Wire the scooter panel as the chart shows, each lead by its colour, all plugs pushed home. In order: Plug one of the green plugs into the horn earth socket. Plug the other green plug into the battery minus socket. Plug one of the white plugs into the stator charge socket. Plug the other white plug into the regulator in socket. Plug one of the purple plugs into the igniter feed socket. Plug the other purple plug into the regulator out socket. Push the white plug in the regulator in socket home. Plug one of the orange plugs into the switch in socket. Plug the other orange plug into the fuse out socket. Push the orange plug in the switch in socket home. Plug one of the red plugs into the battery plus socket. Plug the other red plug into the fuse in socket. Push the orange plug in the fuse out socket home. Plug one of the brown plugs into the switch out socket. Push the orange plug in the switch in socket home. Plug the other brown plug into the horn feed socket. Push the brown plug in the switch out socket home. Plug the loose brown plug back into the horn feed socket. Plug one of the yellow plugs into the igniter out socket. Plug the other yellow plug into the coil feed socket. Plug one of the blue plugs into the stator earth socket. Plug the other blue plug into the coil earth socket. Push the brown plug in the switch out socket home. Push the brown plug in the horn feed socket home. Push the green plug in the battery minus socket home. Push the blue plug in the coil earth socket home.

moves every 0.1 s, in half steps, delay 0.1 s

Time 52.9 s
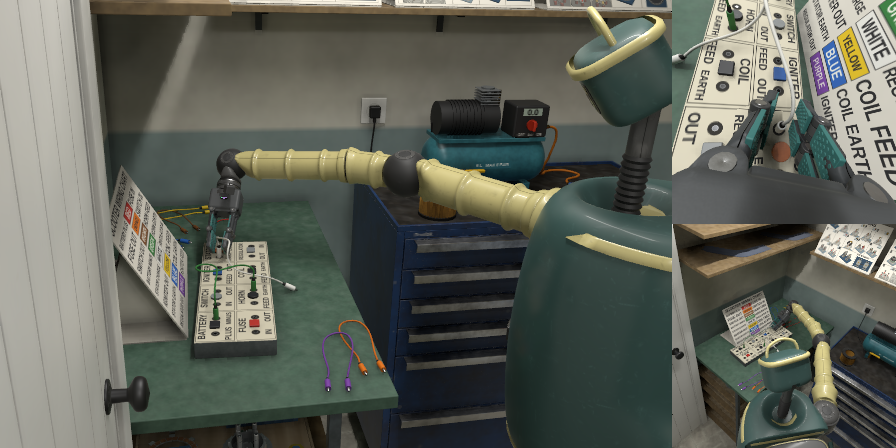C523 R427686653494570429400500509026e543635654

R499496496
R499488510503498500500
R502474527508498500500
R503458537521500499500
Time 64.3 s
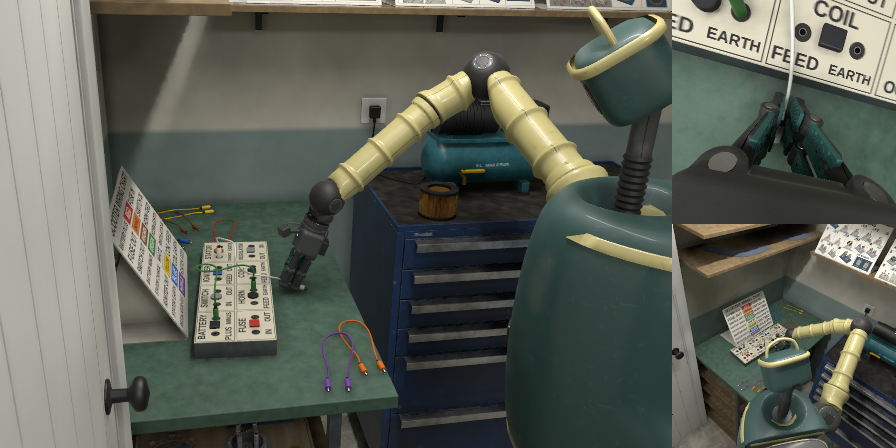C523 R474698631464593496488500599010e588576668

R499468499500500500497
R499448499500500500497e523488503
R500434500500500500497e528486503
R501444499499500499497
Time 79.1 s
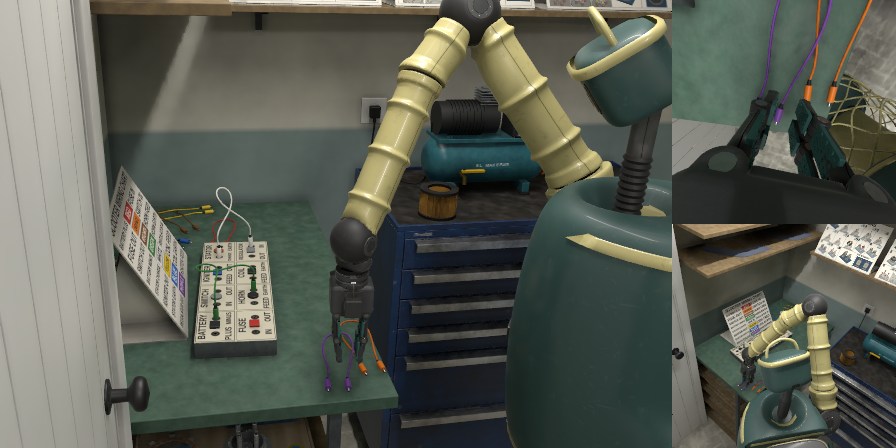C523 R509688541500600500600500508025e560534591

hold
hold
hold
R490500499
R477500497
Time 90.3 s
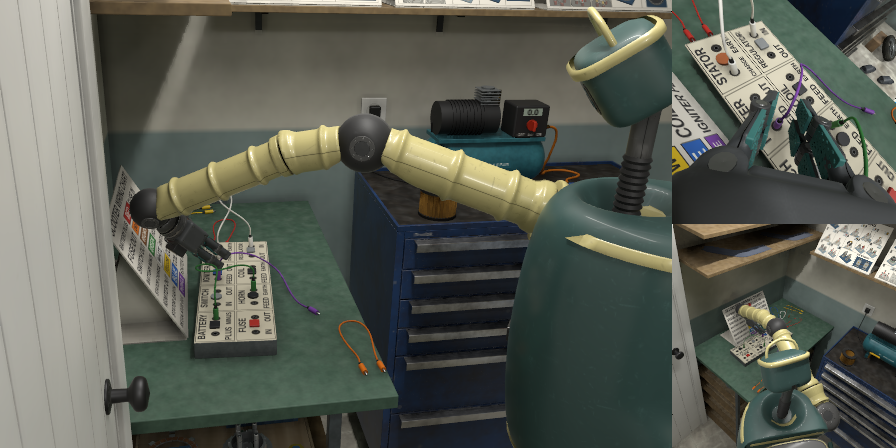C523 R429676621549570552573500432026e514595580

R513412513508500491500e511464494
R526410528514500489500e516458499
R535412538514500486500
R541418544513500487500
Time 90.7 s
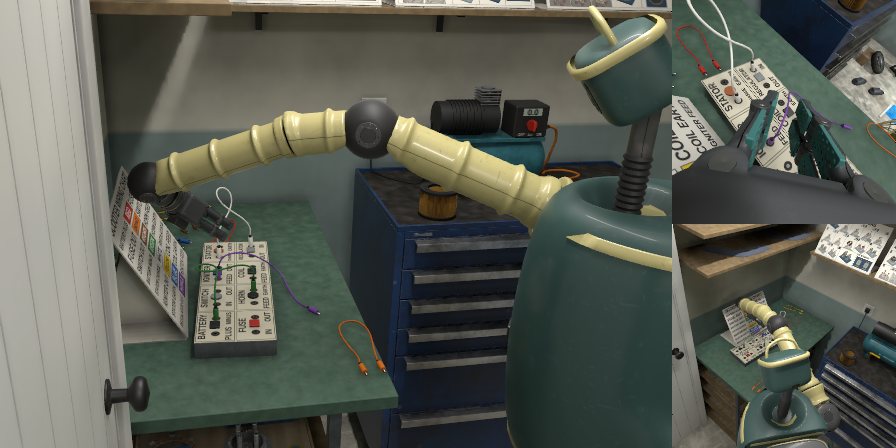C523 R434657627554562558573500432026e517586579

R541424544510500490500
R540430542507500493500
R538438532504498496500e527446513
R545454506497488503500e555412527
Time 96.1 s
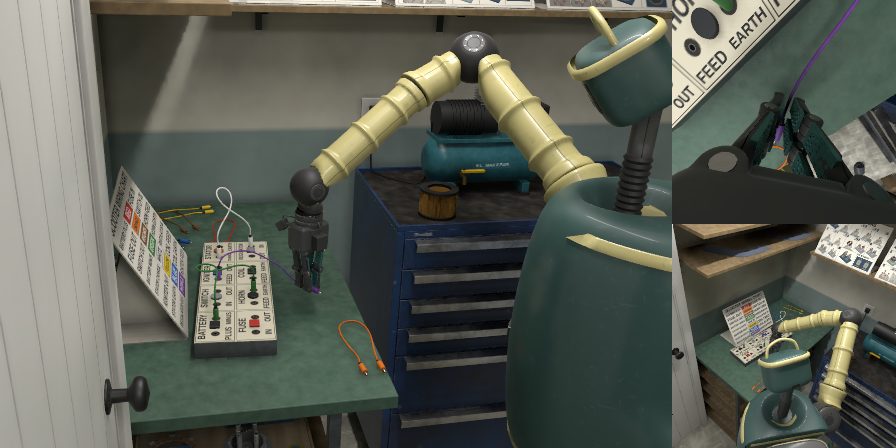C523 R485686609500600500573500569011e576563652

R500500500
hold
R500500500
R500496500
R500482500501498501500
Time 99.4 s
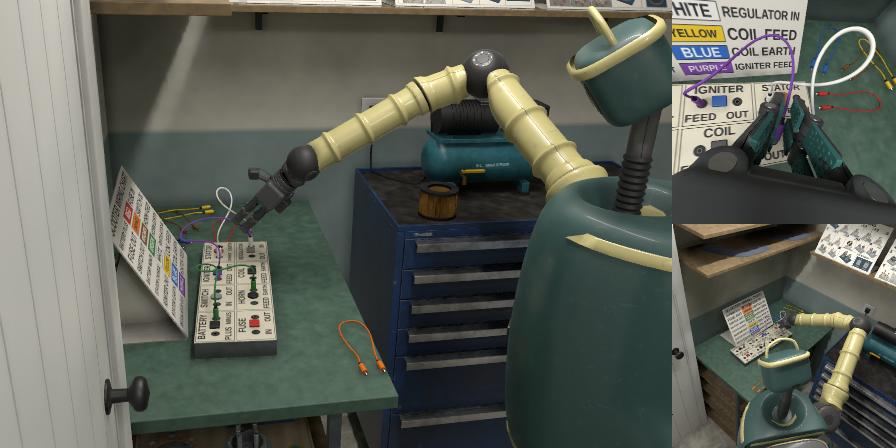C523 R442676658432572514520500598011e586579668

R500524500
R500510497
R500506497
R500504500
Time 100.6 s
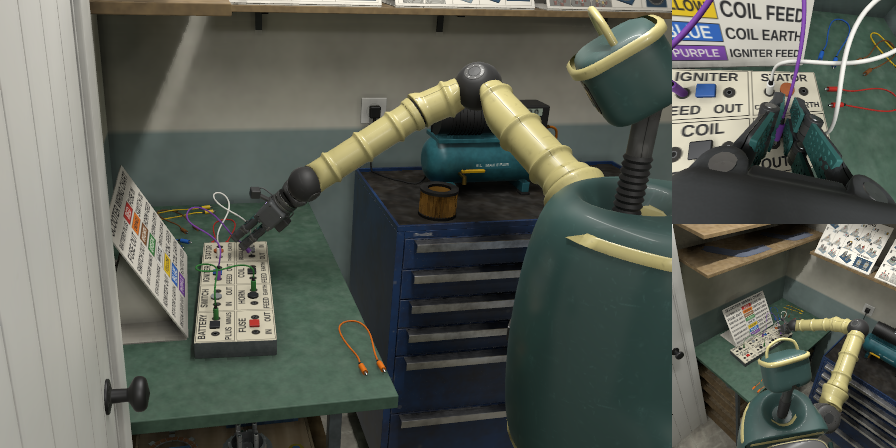C523 R441685659431571513519500598011e584584670

R504508499
R507508499
R511506497
R517504497
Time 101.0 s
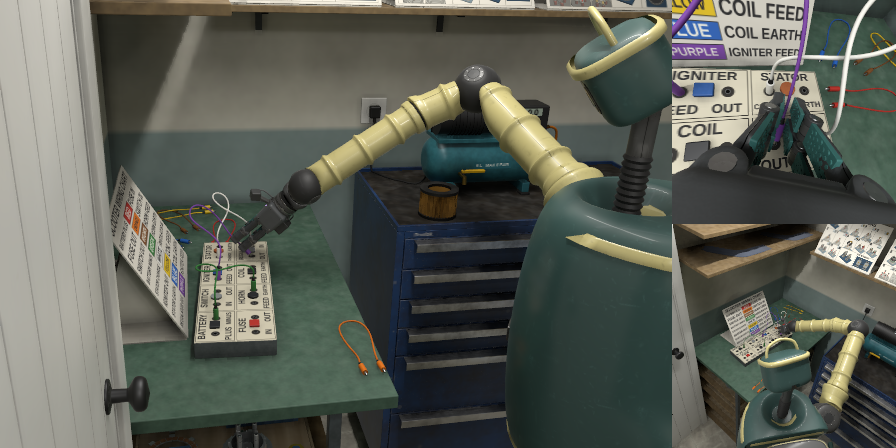C523 R441685659430570513519500598011e585585671

R521502496
R521504496
R518506496
R517506497
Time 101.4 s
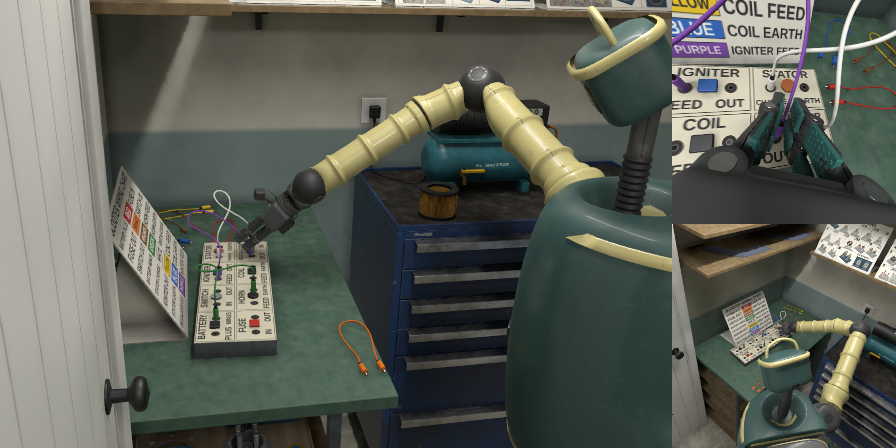C523 R445684658430570513519500598011e587585672

R513506499
R510506499501500499490
R507508499
R506514500
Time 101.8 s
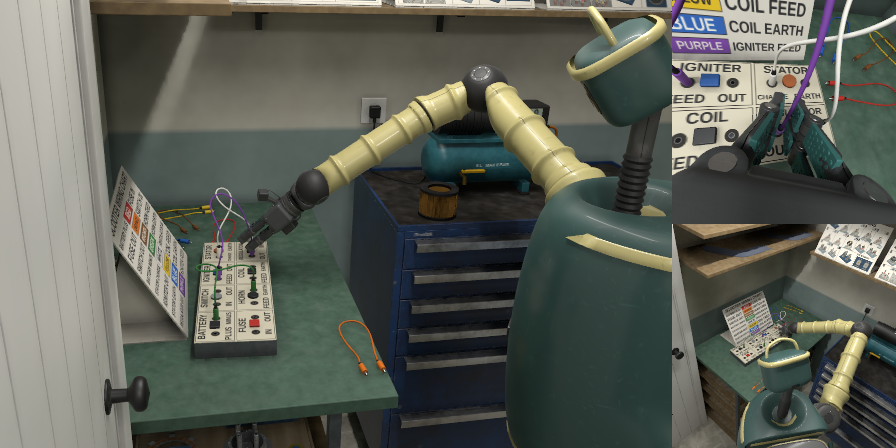C523 R446685658429569514519500598011e589585673

R503518500
R503520500499500496500
hold
hold
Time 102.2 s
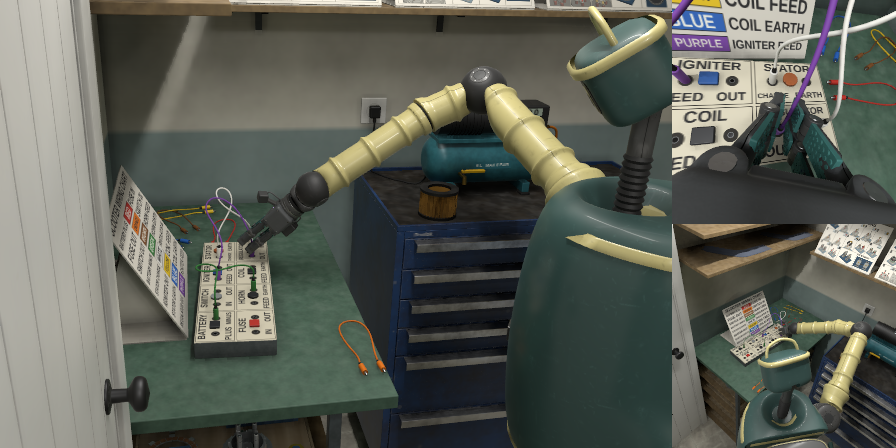C523 R446686658430570513518500598011e588586673

hold
hold
hold
R503508500
R503502500500500497515
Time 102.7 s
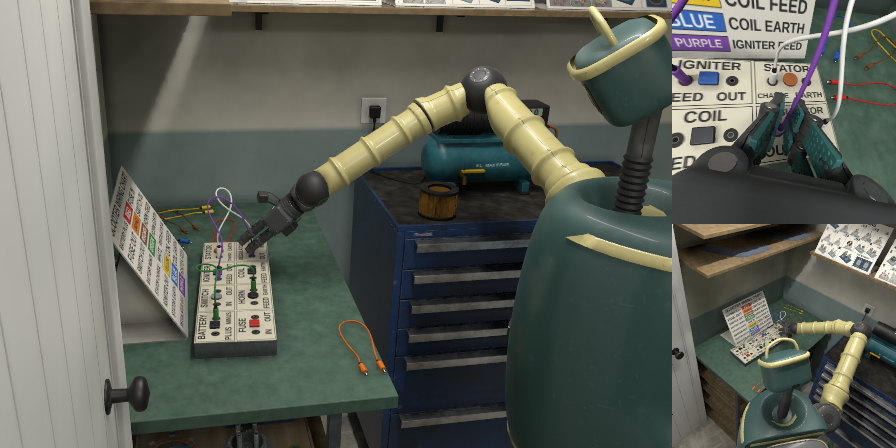C523 R446686658430570513518500598011e588586673

hold
hold
R499496499
R500494497
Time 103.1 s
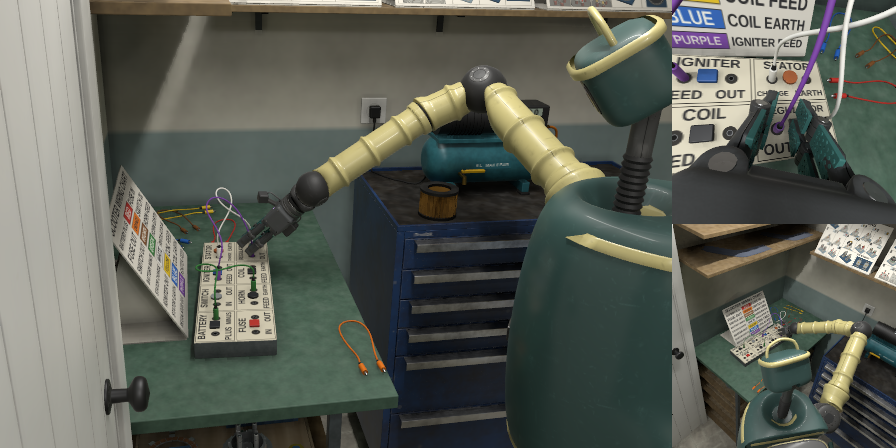C523 R446686658430571513518500598026e588585672

R513486496500500497500
R525474494499500493500e517466491
R534460494497500483500e523462491
R538456493497500475500e524468493
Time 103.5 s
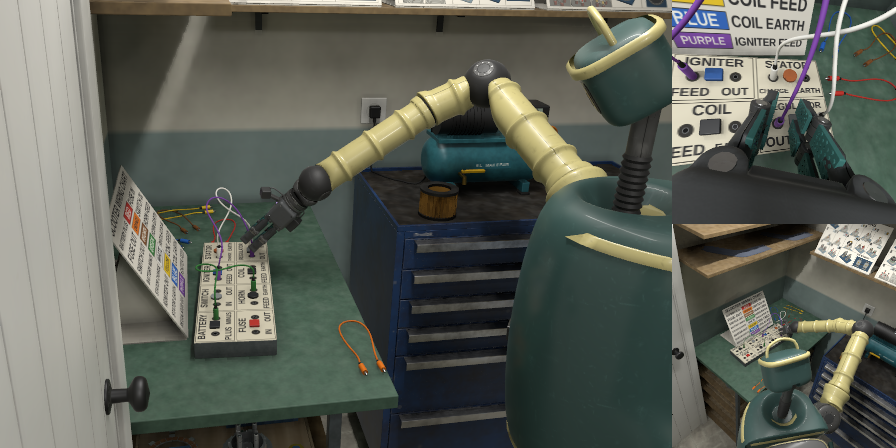C523 R451681657435575512518500598026e591580671

R542452491494500469500e521458484
R548446489493500465500
R548430486494498475500
R547414487497494492500
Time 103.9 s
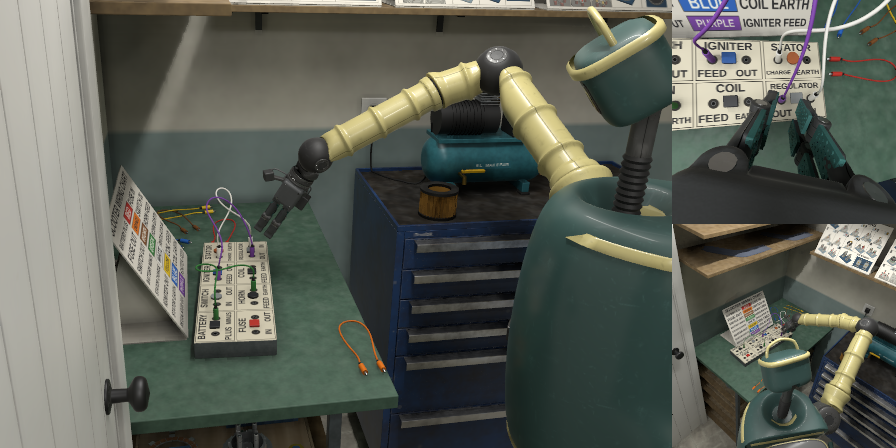C523 R460669655451587509518500598026e597572669

R533402493501490504500e567478510
R516394499501490510500e559486508
R493400510501490510500e542496508
R473412530501490510500e521508510
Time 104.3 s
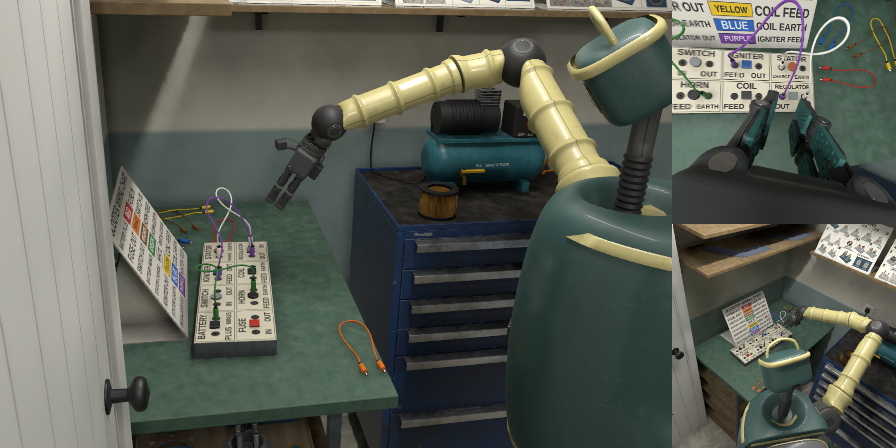C523 R464648655446584506511500599026e610568671

R456446550500490511500e500524514
R445496564501488513500e482544521
R446546560501488513500e475556526
R461580545500490514500e480562528
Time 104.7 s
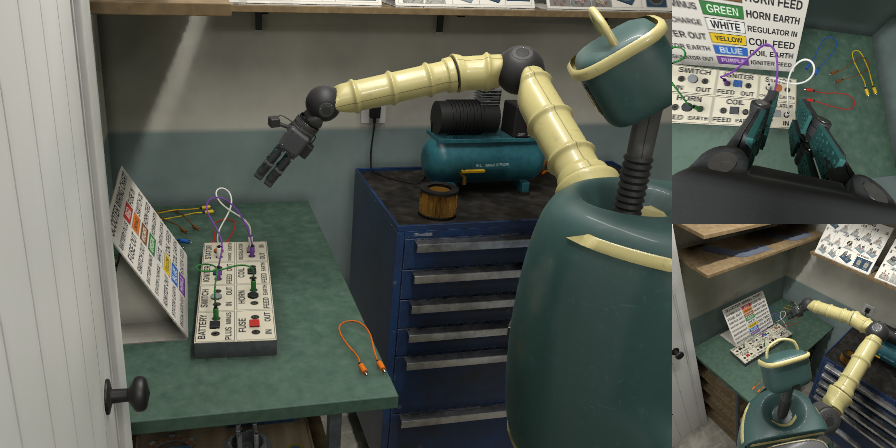C523 R454645667439579502503500600026e607576674

R476598530500490514500e489564528
R487602518500490514500e493562527
R490600513500492514500e492558523
R493590510500492511500e494554520
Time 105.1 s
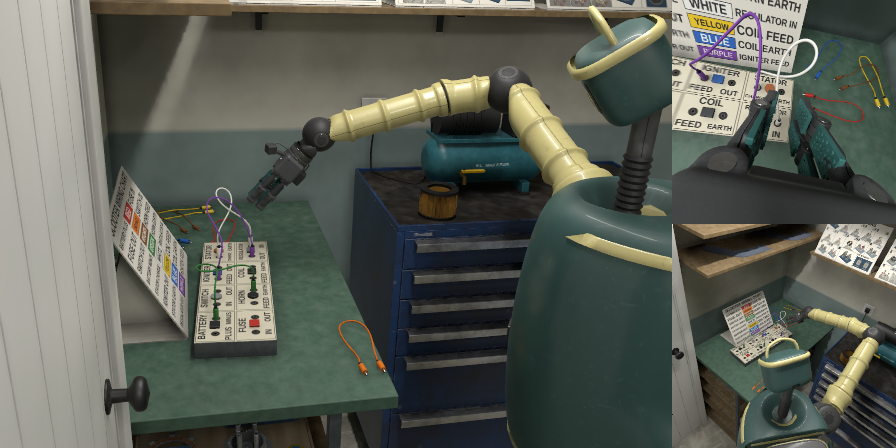C523 R450665672432573497495500600026e604589680

R496568507500494508500e494542514
R497538503
R499518499
R500510497
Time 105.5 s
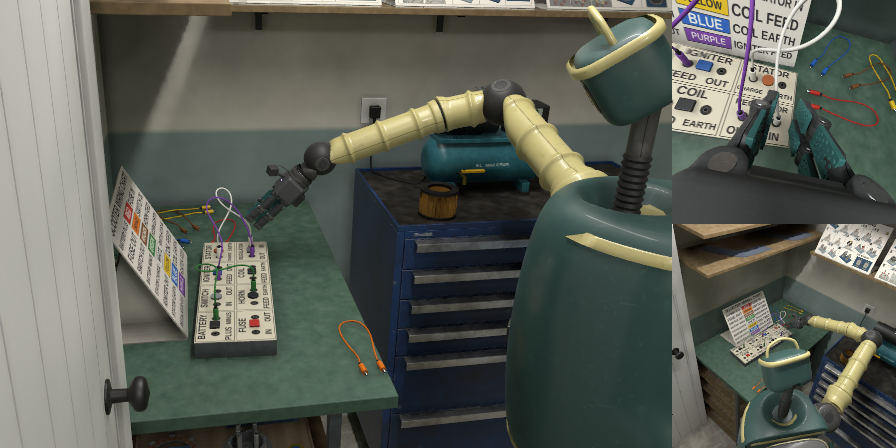C523 R449675673430571495493500600026e603595682

R500508500
R500504500500498500500
R500502500
hold
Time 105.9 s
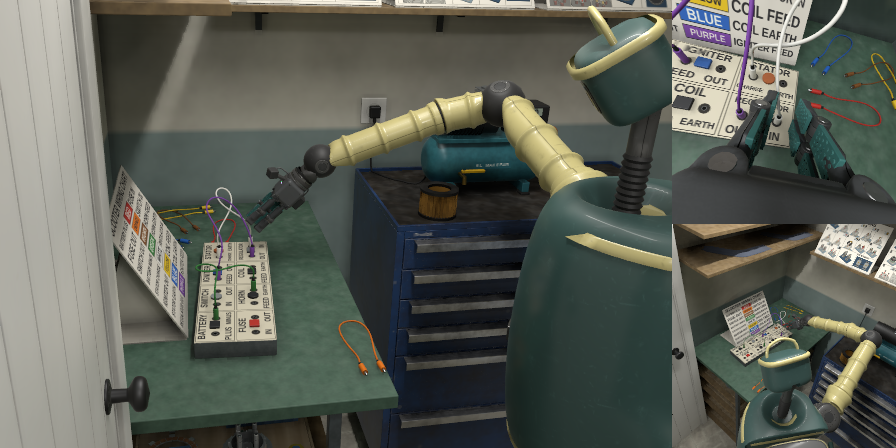C523 R449677674430571494492500600026e603596682

hold
R499500499
R496508499
R492516497
R486526497
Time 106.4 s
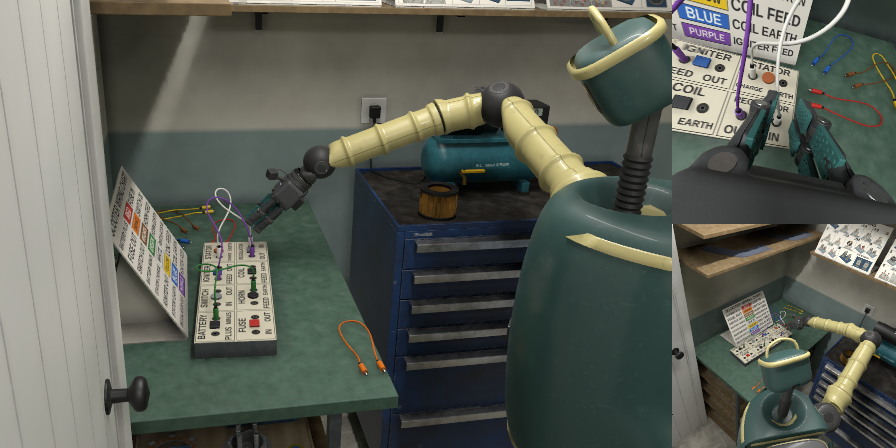C523 R448678673430571494492500600026e602596682

R483532497
R483534497
R484526499
R487516499e487510499
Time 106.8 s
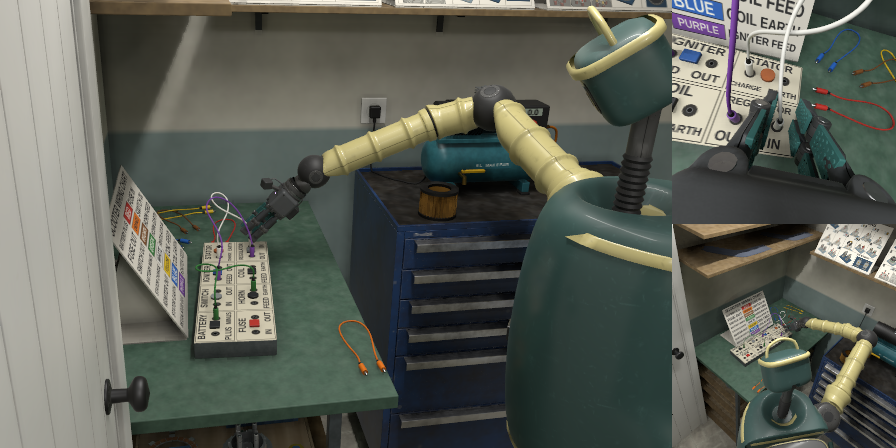C523 R445685673430571494492500600026e596599681

R494510497e492508500
Re497502500
R499498499
hold
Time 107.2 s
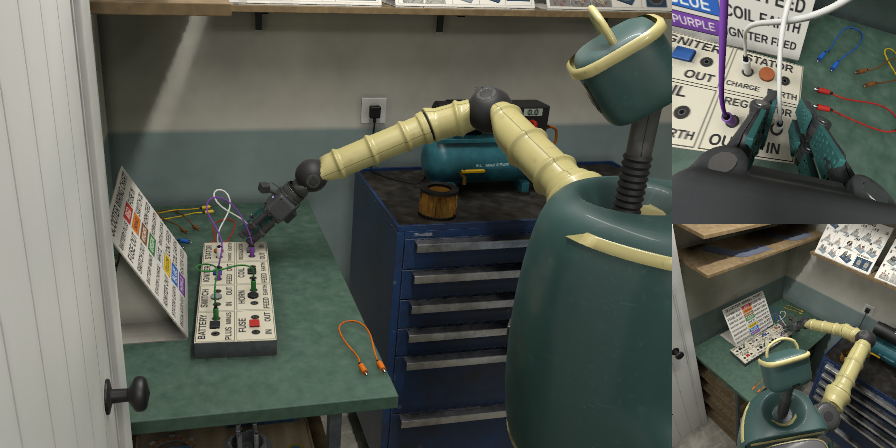C523 R444686673430571494492500600026e595600681

R499498499500500500474
hold
hold
hold
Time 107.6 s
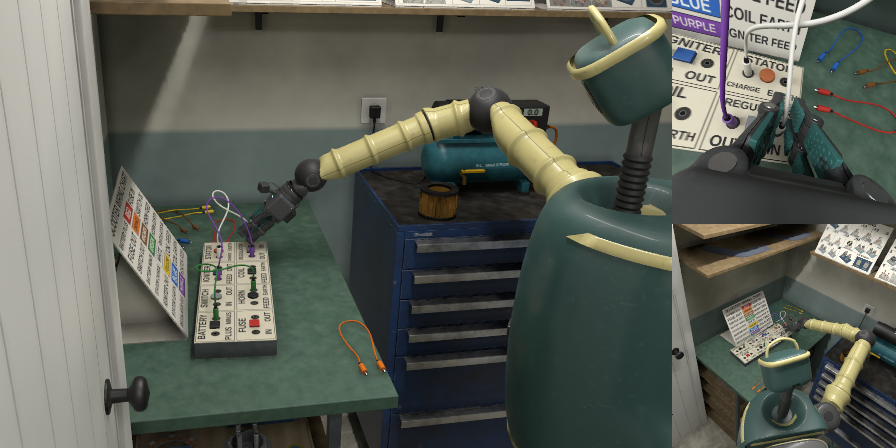C523 R443686673430571494492500600011e595600681

hold
hold
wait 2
R504502501
R507504501
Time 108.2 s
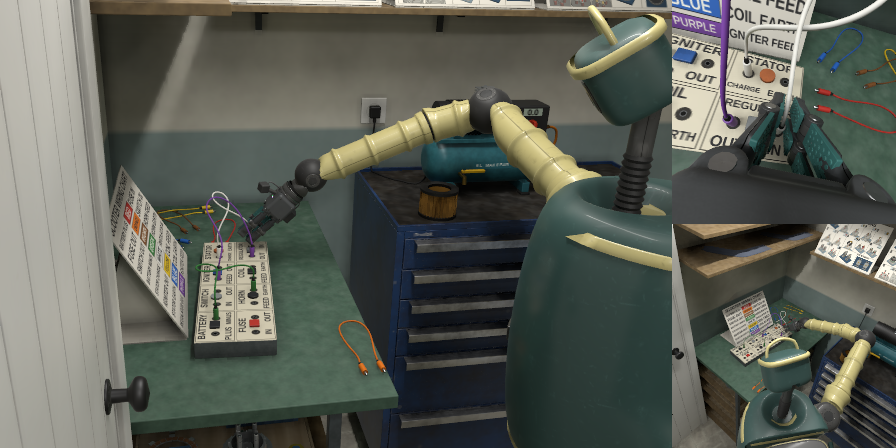C523 R443686673430571494492501600011e596600681

R510508501
R510512501
hold
R507512501
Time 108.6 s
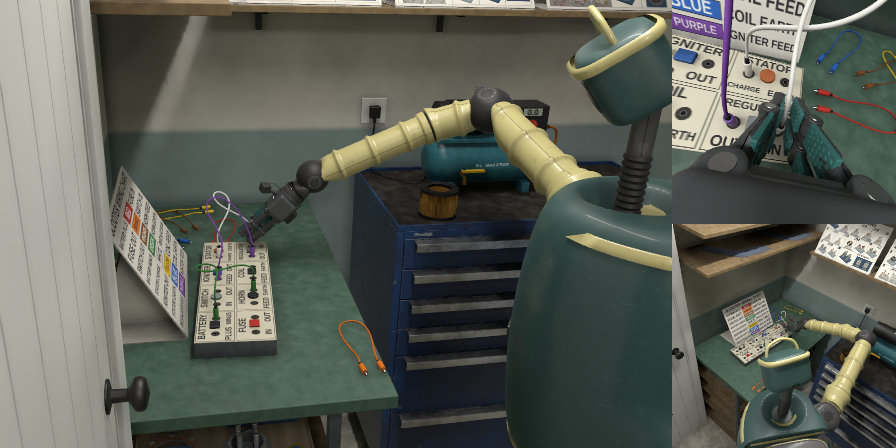C523 R444686673428569494492500600011e596600681

hold
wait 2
R504508501
R503502500501500496515
hold
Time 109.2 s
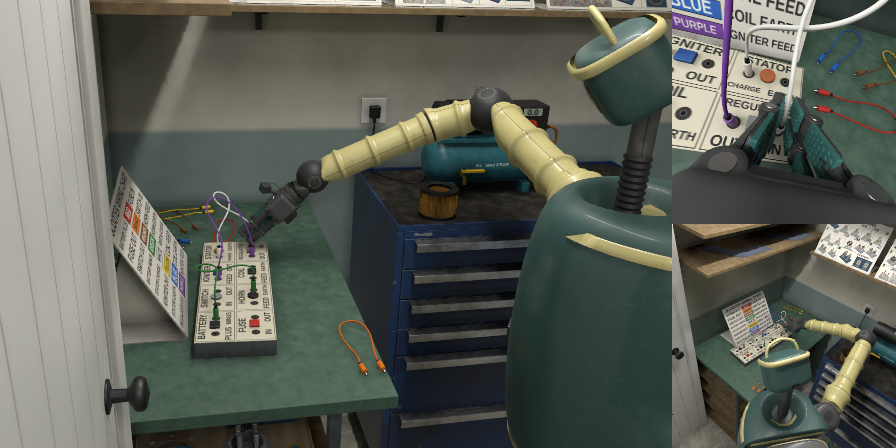C523 R444686673429570494492500600011e596600681

hold
hold
R499496496
R507484496
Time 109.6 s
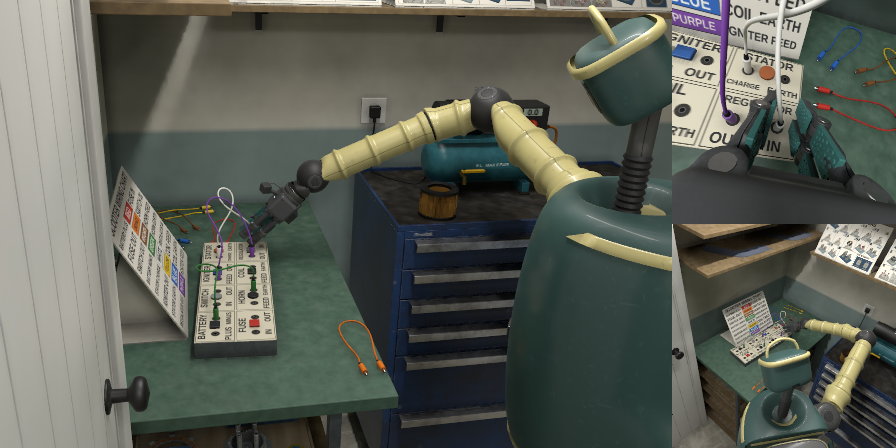C523 R444686673429570494492500600026e596599681

R518470499
R524452501e535488507
R518438501e537486506
R501424499500500506500e527482501
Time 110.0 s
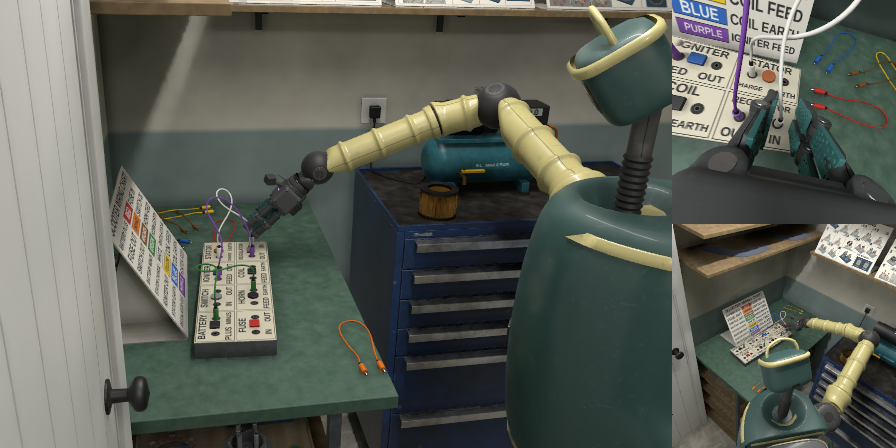C523 R448677673429570494492500600026e602596682

R483412497499500513500e516482499
R463408497497500517500e503488497
R450412496499500518500e489492494
R442418496500500517500e476492490
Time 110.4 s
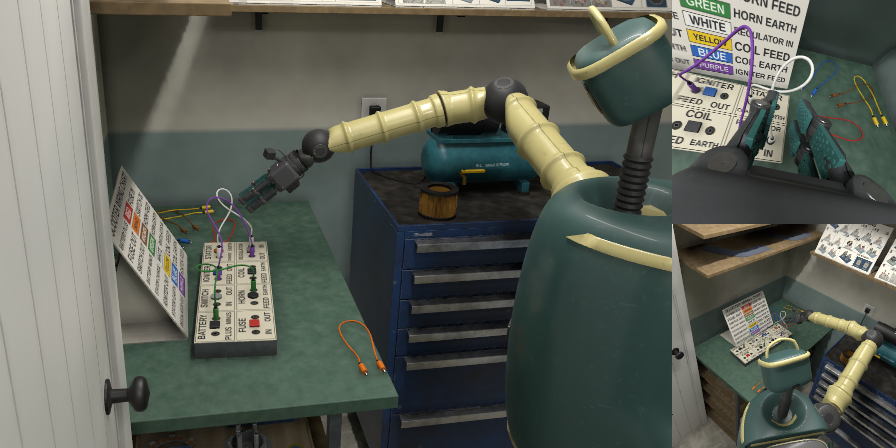C523 R442658673422562494492500600026e603593681

R439424496500500514500e467494487
R442430493499500510500e463494486
R455440489499502507500e470492487
R494454466500508500500e496458482
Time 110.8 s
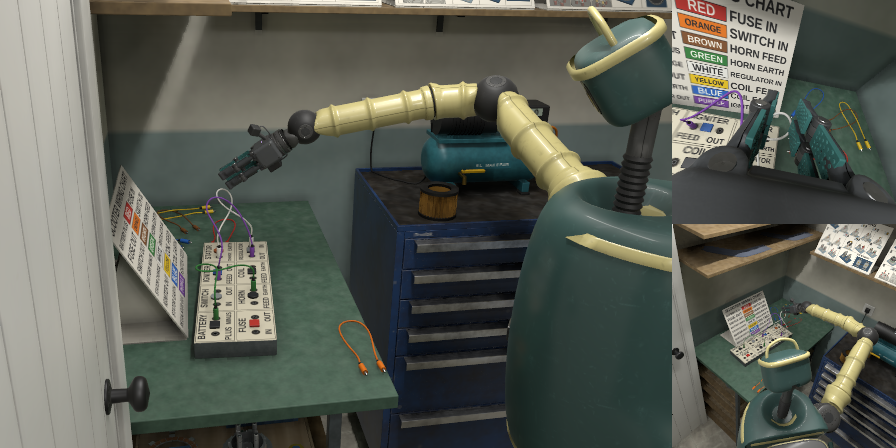C523 R430643671418556493492500600026e596592678

R537468440501514493500e515414467
R561476419501518487500e522386452
R566488414500522483500e518386445
R566500414499524482500e513402445
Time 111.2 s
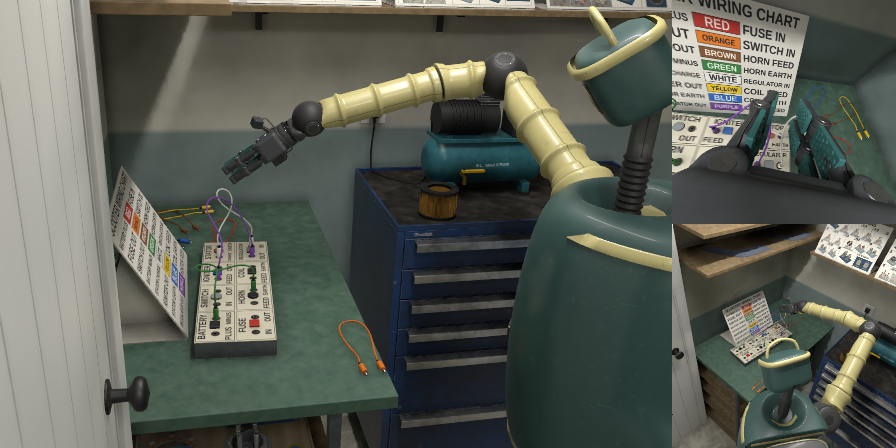C523 R440638656422562504505500600026e600571669

R568504415499526482500e510418448
R570504415497526480500e507430450
R569502413497524480500e505436452
R569502413497524480500e503442452
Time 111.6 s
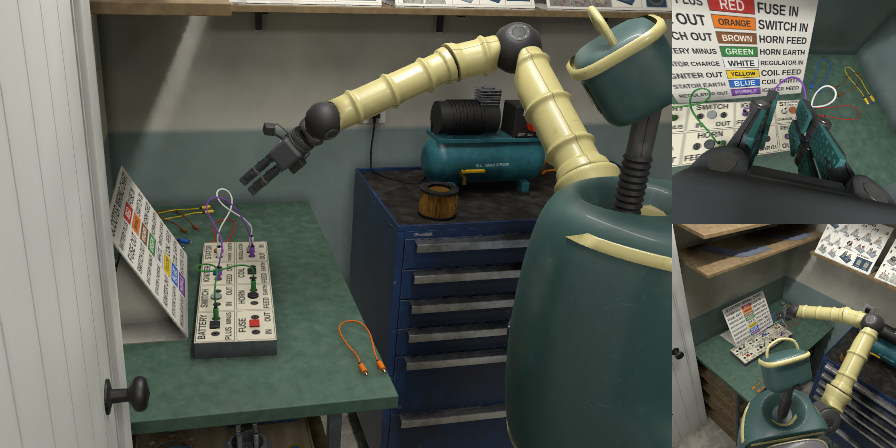C523 R455639639432571516523500597026e602555659

R570502415494524480500e500450455
R572502413494524480500e498464465
R570502415494524480500e496466465
R569504413491526480500e494462458
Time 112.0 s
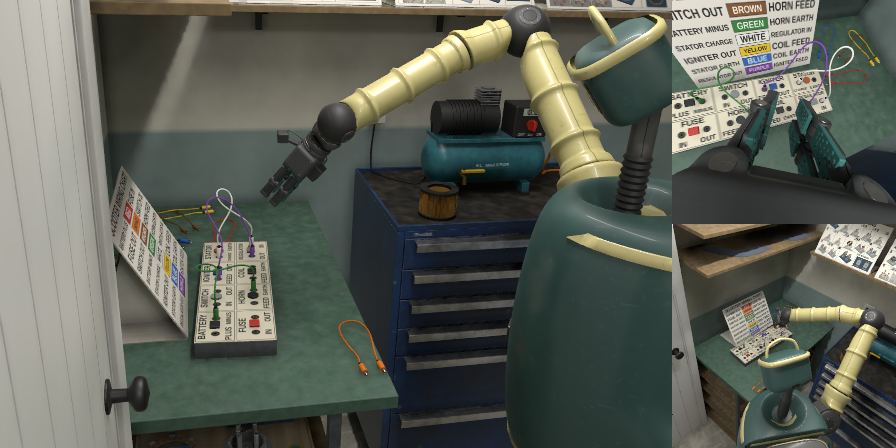C523 R470639621445580524540500592026e603546651

R570504412490526482500e493458453
R572502413491524483500e496460453
R573502415491524483500e496464453
R573504415489524483500e496468456
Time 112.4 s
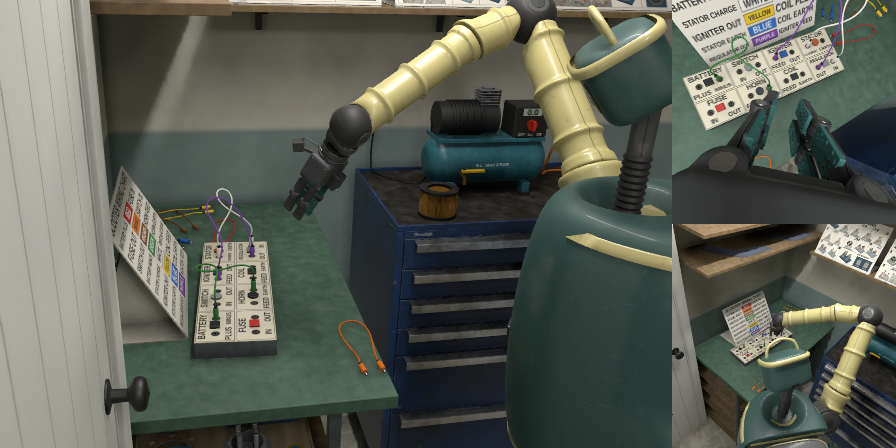C523 R485639603459587528557500582026e602537641

R572504413489524483500e496470459
R572502416489524483500e496474462
R572502416487524484500e498478465
R573502415486526486500e500478466
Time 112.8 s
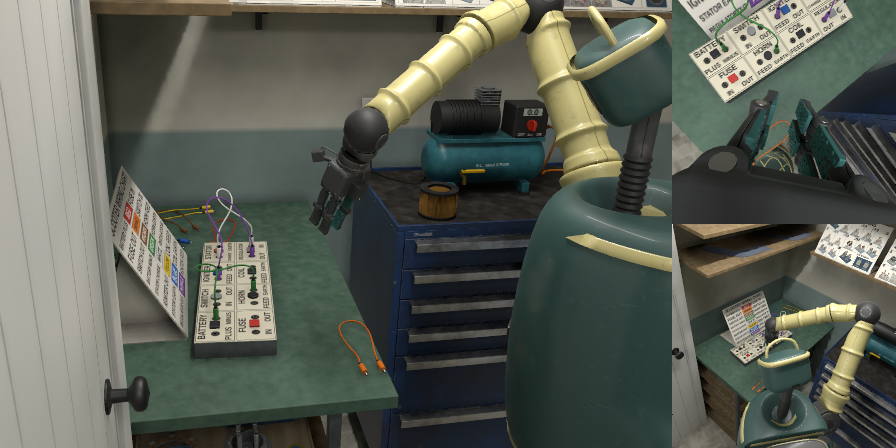C523 R500640585473593526570500571026e602531632

R573504415486526486500e498480467
R572516416486524486500e494484472
R569530422484524487500e487488473
R559556435483524489500e470496479
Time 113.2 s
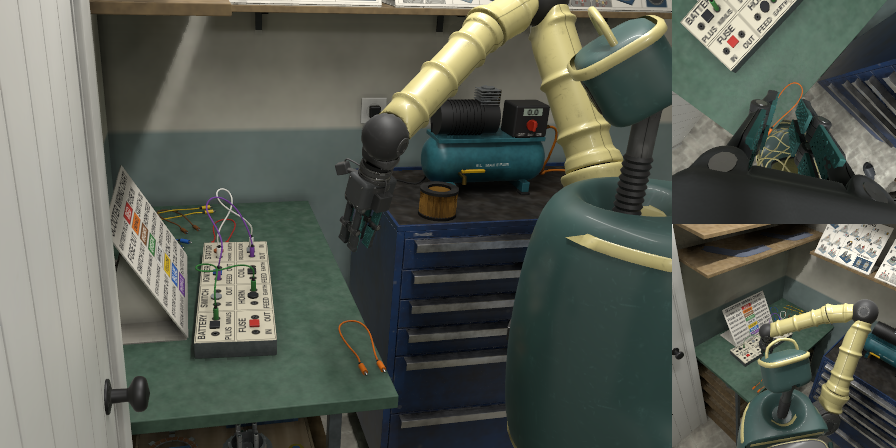C523 R515643568485597521582500557026e601527624

R546580450483524489500e453508485
R531598469483522489500e439520493
R521606482484522490500e432528500
R516608487483524492500e428534502
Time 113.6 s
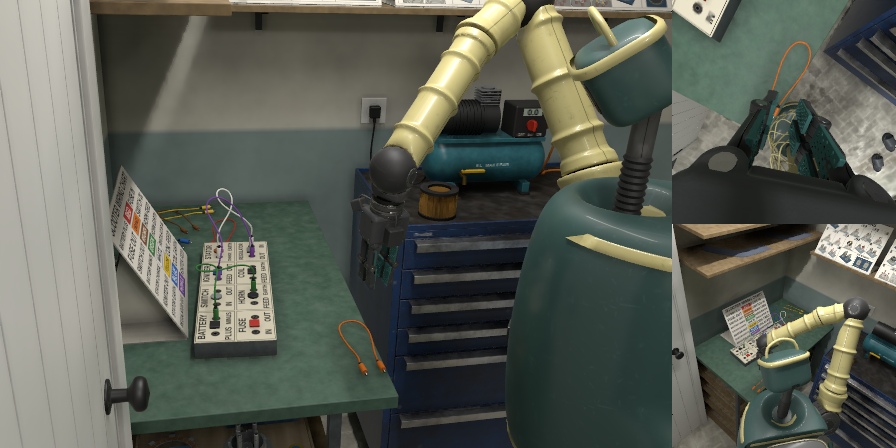C523 R522663560494599512591500542026e589530621

R516606490483524494500e431534499
R511596491484520496500e436522482
R511582491487516496500e445518476
R508556494493510499500e462516485
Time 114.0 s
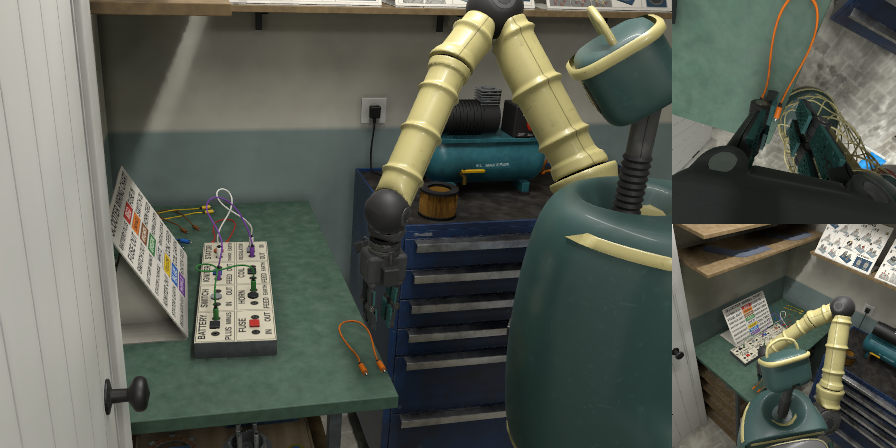C523 R525684558500600502596500528026e575535618

R504528496497504500500e480510494
R501512499e490504496
R501508499e494502497
R501506499e496502499
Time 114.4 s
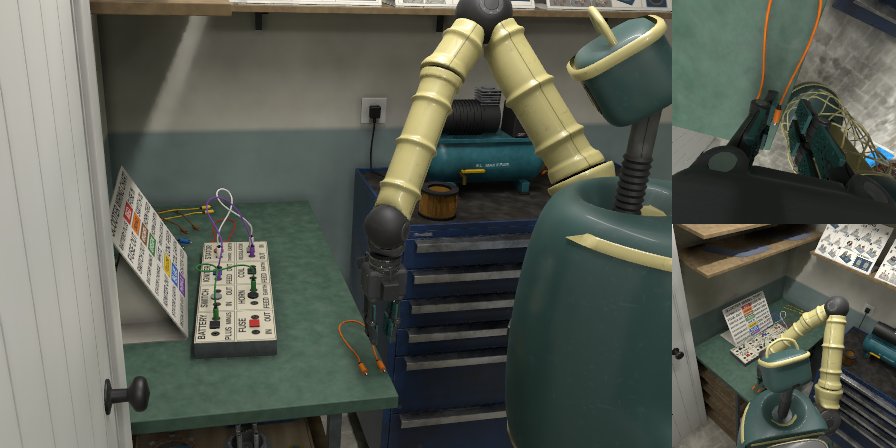C523 R525688558500600501597500526026e572537617

Re497500500
R500500500
hold
R499500499
hold
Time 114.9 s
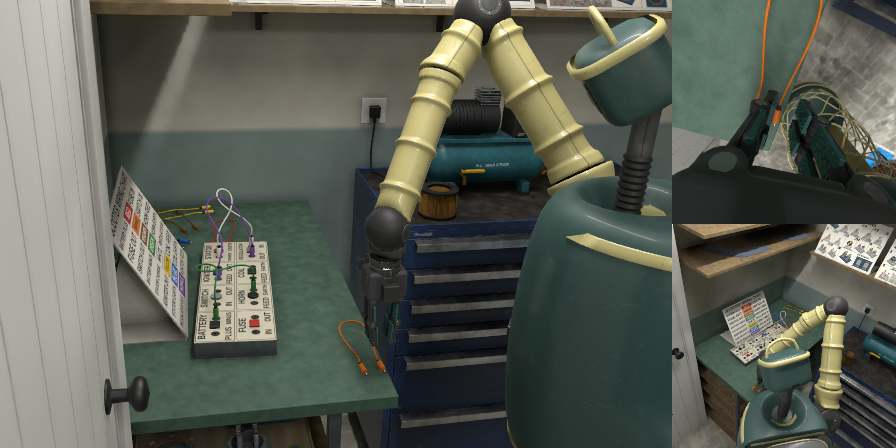C523 R526689558500600501597500526026e571537616

hold
R497500497500498500500
R496500496500494500500
R496500496500492500500
